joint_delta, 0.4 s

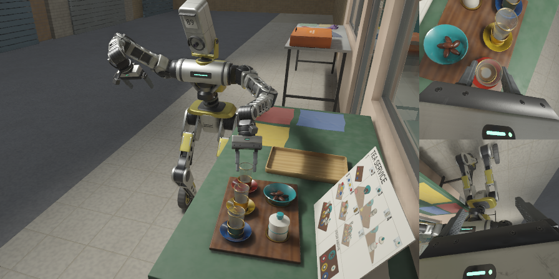R joints -46 142 52 82 153 -111 40, 369 -217 265, -57 17 -81, -10 -98 -14, 110. L joints 85 36 -74 47 -117 64 26, 705 378 108, 56 14 -81, 23 -97 0, 51. Torso joints 294. Base. Camera 1734 560 755, -85 -27 -45, -30 95 0

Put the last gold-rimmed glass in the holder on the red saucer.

L496501499501499495502497 B500500500
